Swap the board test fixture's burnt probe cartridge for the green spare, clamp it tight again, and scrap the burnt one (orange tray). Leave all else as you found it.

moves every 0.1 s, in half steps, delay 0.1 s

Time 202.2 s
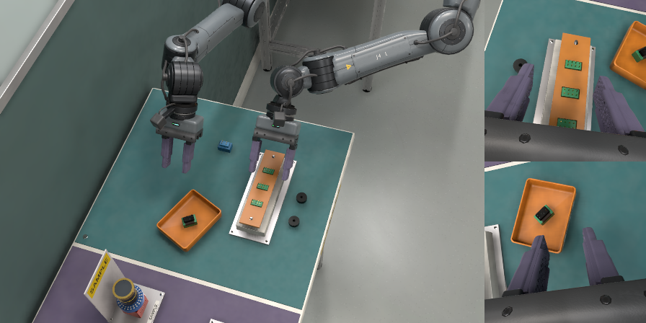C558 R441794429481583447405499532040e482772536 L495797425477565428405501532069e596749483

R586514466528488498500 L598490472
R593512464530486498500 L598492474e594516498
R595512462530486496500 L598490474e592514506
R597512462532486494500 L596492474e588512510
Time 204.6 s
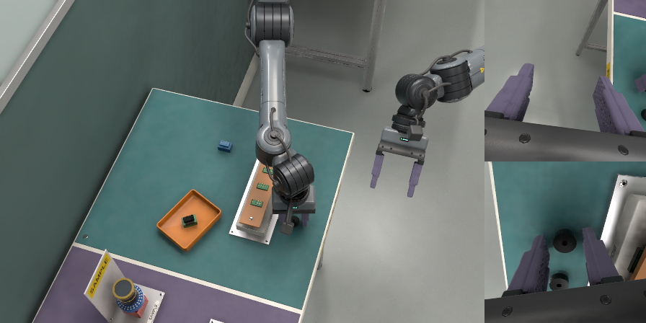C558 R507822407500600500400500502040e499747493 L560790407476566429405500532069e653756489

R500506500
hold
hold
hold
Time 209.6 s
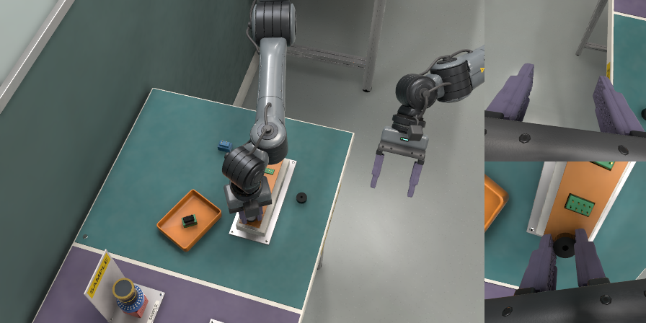C558 R483810405500600500599500512024e500743489 L560790407476566429405500532069e653756489

R498502498500606500500
R498502498500604500500
R498502498500604500500
R498502498500606500500
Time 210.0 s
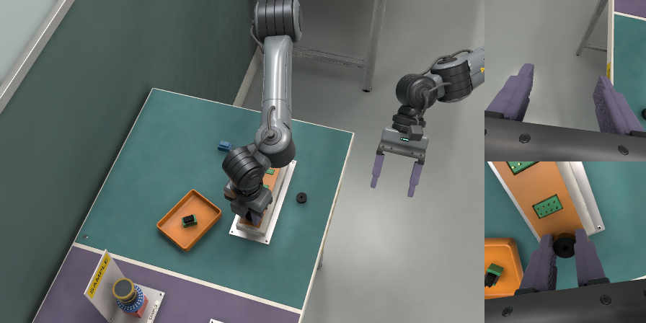C558 R483811405500600500579500438024e503735484 L560790407476566429405500532069e653756489

R498502498500606500500
R498502498500604500500
R498502498500604500500
R496502498500604500500
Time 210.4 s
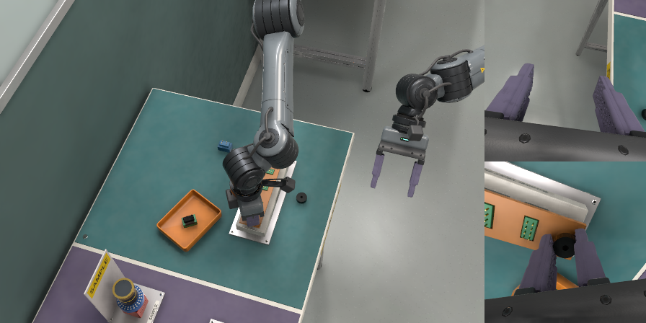C558 R483811405501600500511500401024e503728481 L560790407476566429405500532069e653756489

R496502498500604500500
R496502500500604502500e496494498
R498500500500606502500
R498500500500606500500e496492498
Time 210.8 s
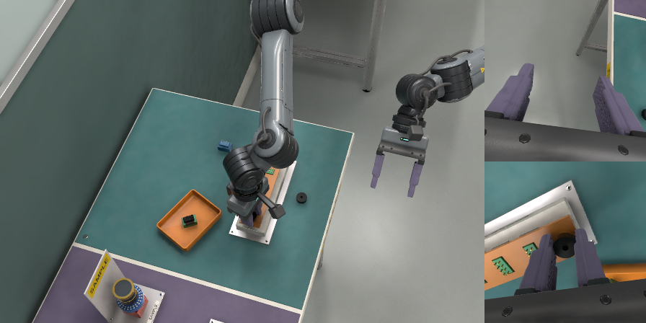C558 R483811405501600500437500422024e502725479 L560790407476566429405500532069e653755489

R498498500502604500500e500500500
R498498500502604500500
R498496500500604500500e498496498
R498494500500602500500e502500500
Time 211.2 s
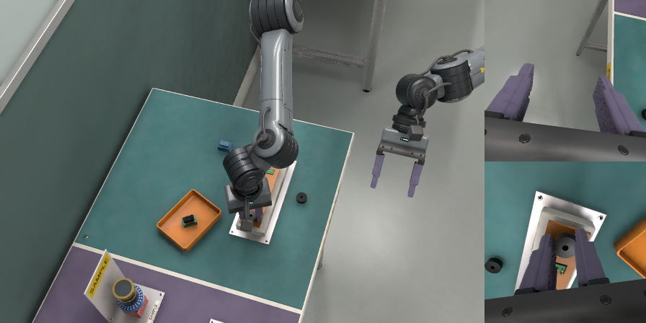C558 R483811405500600500400500491024e502724479 L560790407476566429405500532069e653756489

R498494500500596500500
R500494500500560500500
hold
hold
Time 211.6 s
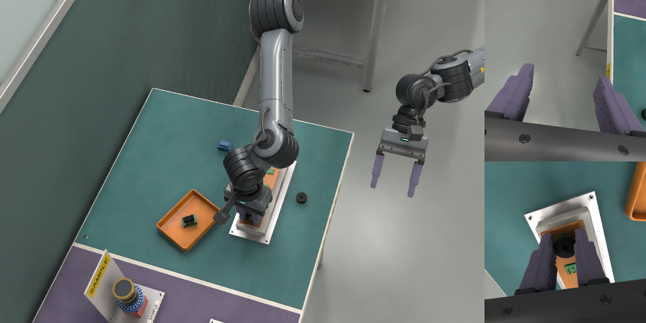C558 R483811405500600500411500546024e502724479 L560790407476566429405500532069e653756489

hold
R500500500500500500500
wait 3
R500500500500500500510
hold
hold
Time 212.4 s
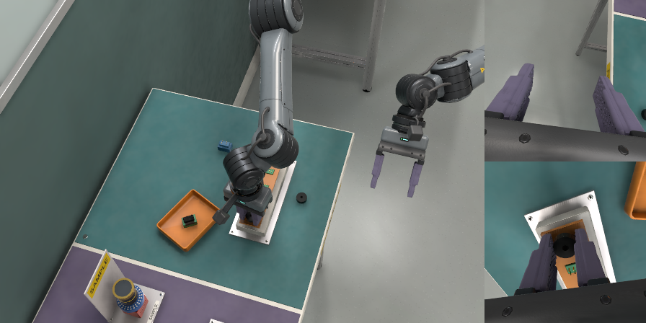C558 R483811405500600500411500546024e502724479 L560790407476566429405500532069e653755489

hold
hold
hold
R500500502500482500500e504510504
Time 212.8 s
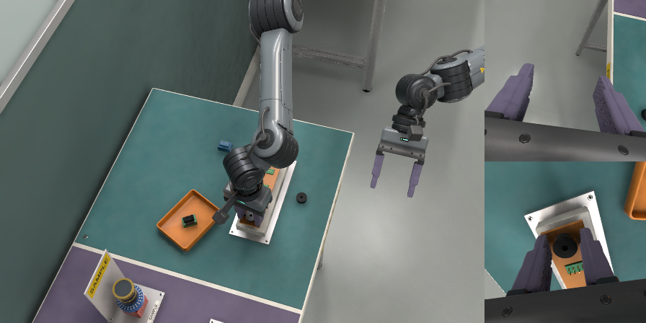C558 R483811405500600500411500546034e502724479 L560790407476566429405500532069e653755489

R500496500500440500500e507526511
R500496500500404500500
R500498500500392500500
R500498500500392500500
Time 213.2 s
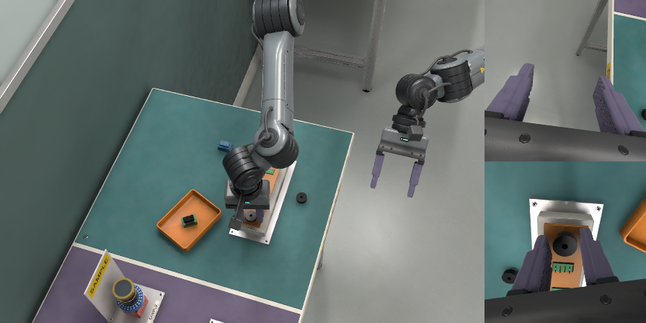C558 R483810405500600500400500496034e503728481 L560790407476566429405500532069e653756489

R500500500500392500500e499532516
R500500500500392500500
R500502502500392500500
R498502500500392500500
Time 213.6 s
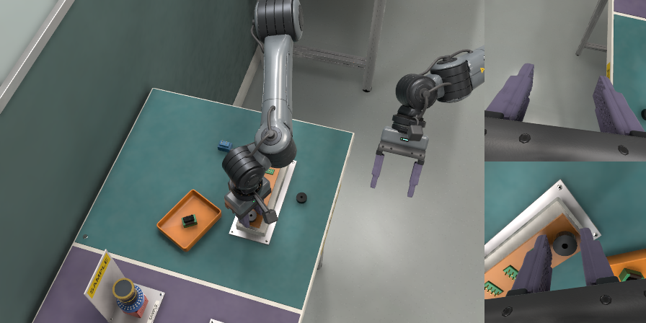C558 R483810405500600500436500424034e503734484 L560790407476566429405500532069e653755489

R498502500500392500500
R500500500500392500500
R500500500500392500500
R500500500500392498500
